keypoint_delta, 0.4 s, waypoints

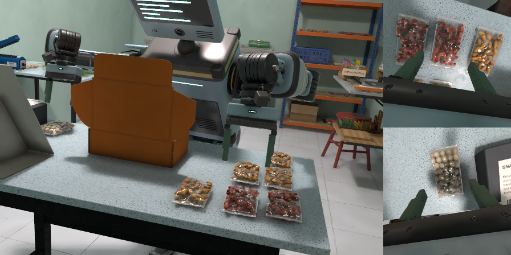R -429 279 1259, -5 96 -27, -98 0 20, 83. L 147 279 801, -6 96 -27, -97 1 24, 86. Base. Camera 382, 2 26 97, 100 -8 0

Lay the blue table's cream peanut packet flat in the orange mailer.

R496550481501500499501501499 L500500500 B500500500
